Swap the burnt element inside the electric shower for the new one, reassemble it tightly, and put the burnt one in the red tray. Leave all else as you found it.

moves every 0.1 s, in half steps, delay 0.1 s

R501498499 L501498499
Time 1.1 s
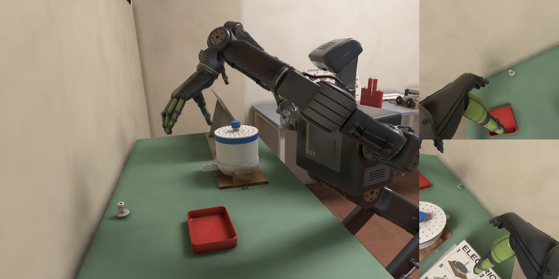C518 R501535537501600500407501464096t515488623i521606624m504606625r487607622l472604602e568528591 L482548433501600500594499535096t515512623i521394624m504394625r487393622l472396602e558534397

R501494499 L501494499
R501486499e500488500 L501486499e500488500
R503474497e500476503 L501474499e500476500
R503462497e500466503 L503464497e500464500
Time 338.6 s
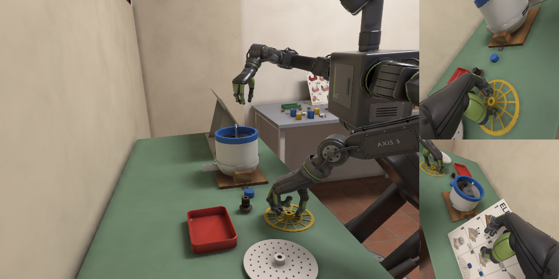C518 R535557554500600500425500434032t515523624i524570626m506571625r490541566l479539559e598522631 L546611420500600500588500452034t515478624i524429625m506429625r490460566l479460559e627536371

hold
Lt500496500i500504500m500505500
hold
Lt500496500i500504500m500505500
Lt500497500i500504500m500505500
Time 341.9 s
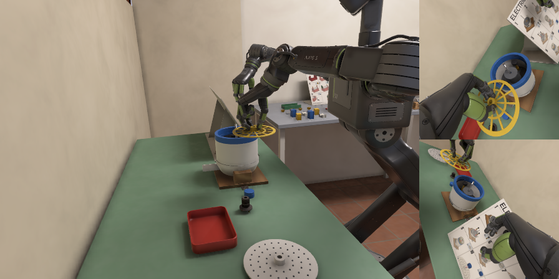C518 R535558555500600500425500434032t515523624i524570626m506571625r490541566l479539559e598522631 L527559469500600500588500452013t515470624i524444625m507440625r490458556l478458551e582513387

L473472583t502486496i498507497
L476474574
L479480566e458474558
L481486559e466476554
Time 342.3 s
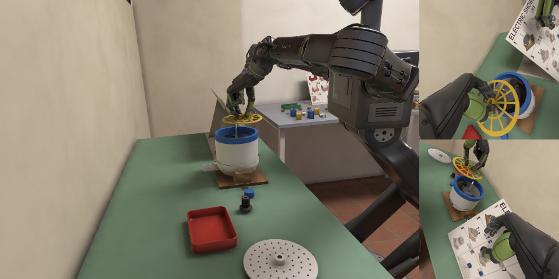C518 R535558555500600500425500434032t515523624i524570626m506571625r490541566l479539559e598522631 L521554486500600499588500452013t515470624i524444625m507440625r490457556l478458551e570507401

L484498545
L491514525
L497522511
L501518501
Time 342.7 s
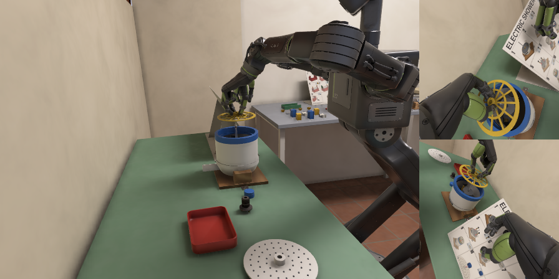C518 R535558555500600500425500434032t515523624i524570626m506571625r490541566l479539559e598522631 L518556493500600500588500453013t515470624i524444625m507440625r490457556l478458551e565506408

L503512497
hold
hold
hold
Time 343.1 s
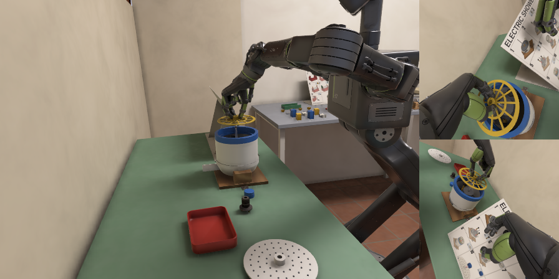C518 R535558555500600500425500434032t515523624i524570626m506571625r490541566l479539559e599522631 L519558493500600500588500452013t515470624i524444625m507440625r490457556l478458551e565507407

hold
hold
L503498497
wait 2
L500504500
L499512501
L500514500
L501512499
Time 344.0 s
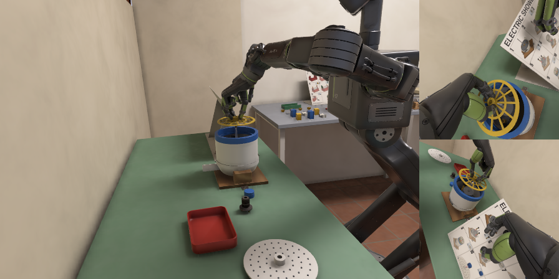C518 R535558555500600500425500434032t515523624i524570626m506571625r490541566l479539559e598522631 L518560493500600500588500452013t515470624i524444625m507440625r490457556l478458551e565508408

L501510499
L501508499
L503506497
L503504497
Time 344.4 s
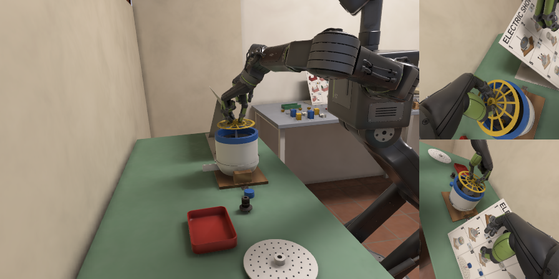C518 R535558555500600500425500434032t515523624i524570626m506571625r490541566l479539559e598522631 L518562493500600500588500452013t515470624i524444625m507440625r490457556l478458551e564509407

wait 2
L501498499
hold
L501500499
L501510499
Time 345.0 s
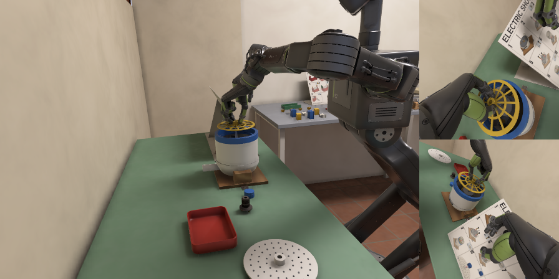C518 R535558555500600500425500434032t515523624i524570626m506571625r490541566l479539559e598522631 L518563493500600500588500452013t515470624i524444625m507440625r490457556l478458551e564510407

L503518500
L503518500
L503514497
Li499506498m499507497
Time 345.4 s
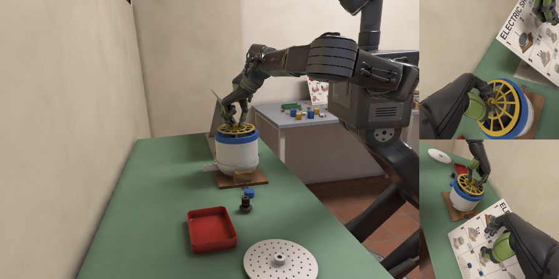C518 R535558555500600500425500434032t515523624i524570626m506571625r490541566l479539559e598522631 L518567493500600500588500452013t515470624i524444625m507440625r490457556l478458551e563512407

L501500499
hold
hold
L504500496508500512500
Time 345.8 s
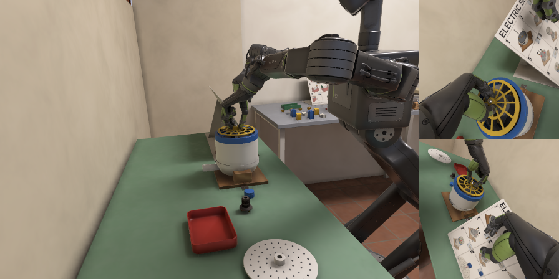C518 R535558555500600500425500434032t515523624i524570626m506571625r490541566l479539559e599522631 L518567493500600500588500452013t515470624i524443625m506440625r490457556l478458551e563512407

L507502493515500519500
L507510493512500513500
L503518497504500504500e500508497
L499518501492500491500t501484495i498508497m499509496
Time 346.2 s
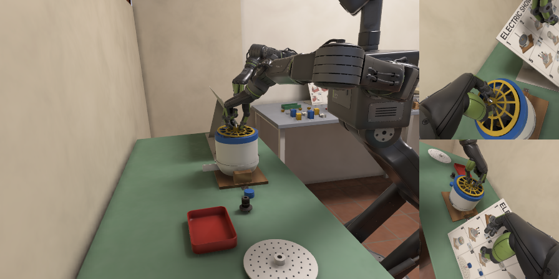C518 R535557555500600500425500434032t515523624i524570626m506571625r490541566l479539559e599522631 L518569493490599507587512453013t515470624i524443625m506440625r490457556l478458551e565515403

L496508504485500481500t501482494i498510497
L497500503489500485500t501484495i498508497
Lt501486496i499507498m500507497
hold
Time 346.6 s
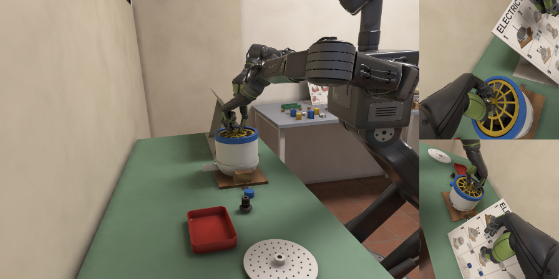C518 R535558555500600500425500434032t515523624i524570626m506571625r490541566l479539559e598522631 L518571493500600500588500452012t515470624i524444625m505441625r490457556l478458551e563513408

Lt501486496
hold
hold
L503508497
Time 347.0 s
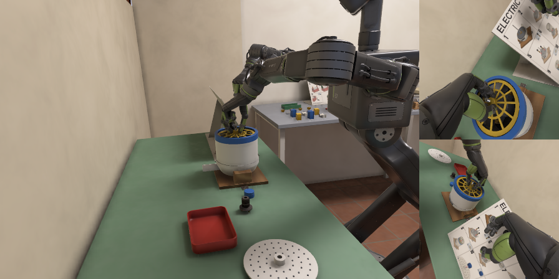C518 R535558555500600500425500434032t515523624i524570626m506571625r490541566l479539559e599522631 L518571493500600500588500452013t515470624i525444626m506441625r490457556l478458551e563513408

L503516497
L503516497
L503512497
hold
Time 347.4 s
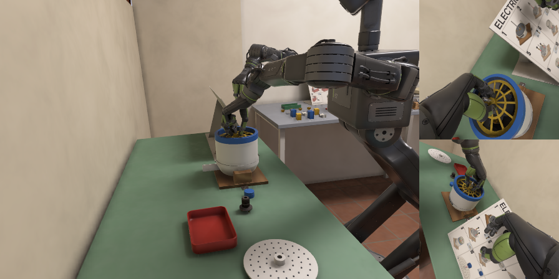C518 R535557555500600500425500434032t515523624i524570626m506571625r490541566l479539559e599522631 L518574493499600500588501452012t515470624i525444626m506441625r490457556l478458551e563514407

Lt501485496i498507497
Lt501483495i497508497m500509497
Lt501481494i497509496m500510496
Lt501484495i498507497m500508497
L503500497t501495499i500503499m500503499
L503498497t500501500i501499500m500499500
L501496499t500503500i501497500m500497500
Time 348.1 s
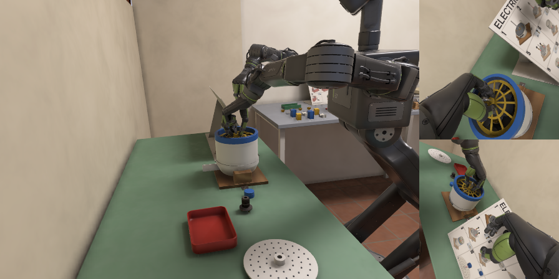C518 R535558555500600500425500434032t515523624i524570626m506571625r490541566l479539559e598522631 L518574493500600500588500452014t515471624i524443625m506440625r490457556l478458551e563514407

L501490499t500505500i500495500m499495500
L501466499t500510500i500485500m500489500r500502503l500501501
L504442496t501507500i499487500m500491500r500503504l501502506
L503430486t500502500i499491500r500502506e517466492
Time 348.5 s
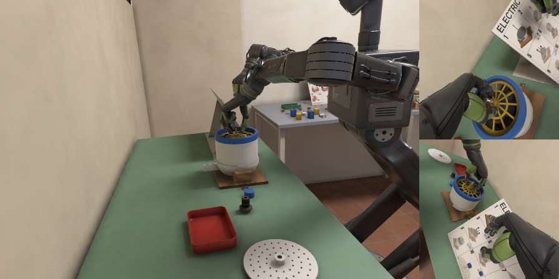C518 R535558555500600500425500434032t515523624i524570626m506571625r490541566l479539559e598522631 L518567493500600500588500452034t515479624i524431625m506430625r490459559l478460553e564512407

L505434470t500499500r500501505l500501503
L508464438r500501503l500500502
L509502410r500500502l500500502
L508524394r500500502
